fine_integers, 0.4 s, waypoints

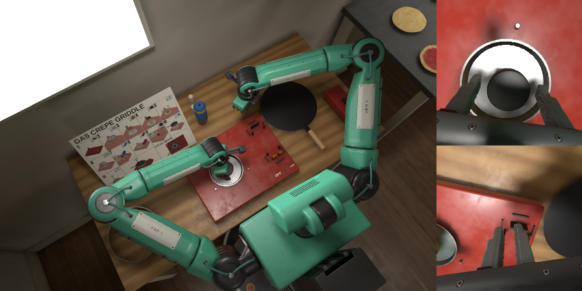R 527 -120 191, 0 0 -100, 38 -93 0, 15. L 384 56 106, -11 -19 -98, -87 50 0, 76. Base. Camera 74 235 1280, 33 -16 -93, -52 -85 -4
52664,-11974,19082,-30787,-6030,4,1465,38372,5598,10581,14765,-25470,1572,7635,0,0,0

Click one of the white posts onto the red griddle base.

52651,-11960,19085,-30789,-6031,9,1465,38686,6134,12605,14774,-25472,1578,7636,-9,-1,1
